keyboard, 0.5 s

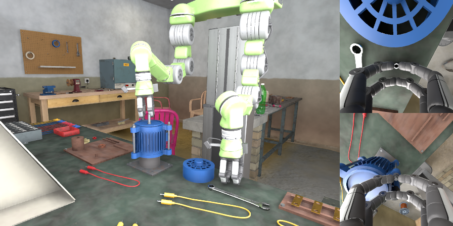R -88 182 862, 9 100 0, 1 0 100, 6, tips 19 -11 131, 18 11 131, -18 6 129, -18 -6 129. L 208 353 667, 7 100 -4, 47 0 88, 6, tips 19 11 131, 18 -12 131, -18 -6 131, -18 6 130. Base. Camera 356, 0 18 98, 100 -1 0

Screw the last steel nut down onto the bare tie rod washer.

R> a10 s15 e61 x6 thumb 0 2 -2 index 0 -4 -2 middle 0 -3 -2 ring 0 3 -2 L> x6
